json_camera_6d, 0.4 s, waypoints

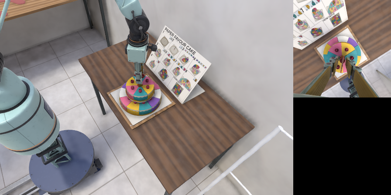R -38 -109 1042, 0 60 80, -14 80 -59, 32. Base. Camera 971, 0 -60 -80
{"arm": {"position": [-0.038, -0.109, 1.042], "rotation": [0.991, 0.108, -0.083, -0.136, 0.796, -0.589], "gripper": 0.032}, "base": [0.000, 0.000, 0.000]}

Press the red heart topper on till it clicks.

{"arm": {"position": [-0.038, -0.105, 1.047], "rotation": [0.990, 0.108, -0.086, -0.138, 0.797, -0.588], "gripper": 0.021}, "base": [-0.001, 0.000, 0.000]}
